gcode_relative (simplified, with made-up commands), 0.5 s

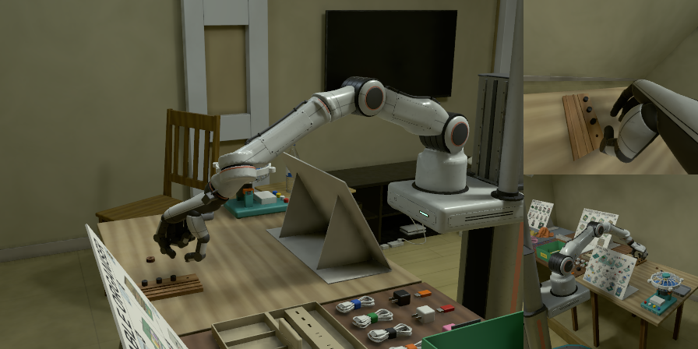R 900 94 57, 10 3 -99, 74 -67 6, 13, tips 24 42 154, 24 91 156, 9 61 105, -14 57 94, -31 56 84. Base. Camera 1097 1403 631, -29 -92 -26, -95 31 -1

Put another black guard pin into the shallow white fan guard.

G91 G1 X9.8 Y8.1 Z-8.7 A0.0 B0.0 C0.0 S12.8
